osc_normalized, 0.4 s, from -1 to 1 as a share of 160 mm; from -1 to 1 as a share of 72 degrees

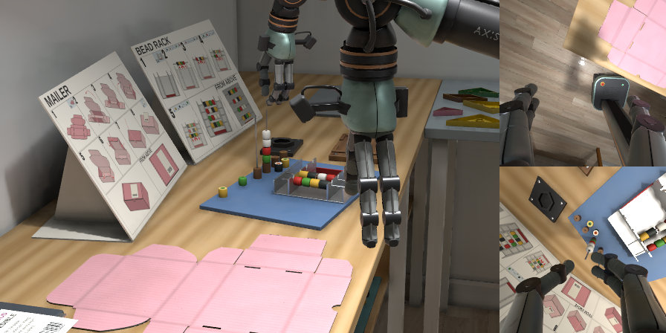R 411 -499 184, 15 -20 -97, -37 90 -24, 24, tips 0 -21 145, 12 20 147, -12 20 147. L 396 362 262, 0 0 -100, 0 -100 0, 126, tips 0 75 145, 12 -74 147, -12 -74 147. Base. Camera 586 1206 599, -7 -95 -32, -100 8 -2

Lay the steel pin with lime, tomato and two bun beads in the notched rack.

[-0.078, 0.045, -0.096, -0.339, -0.056, 0.105, 0.61, 0.000, 0.000, 0.000, 0.000, 0.000, 0.000, 0.000, 0.000, 0.000, -0.001, 0.004, -0.001, 0.000, 0.000, 0.000, -1.00, 0.000, 0.000, 0.000, 0.000, 0.000, 0.000, 0.000, 0.000, 0.000, 0.000, 0.000, 0.000]
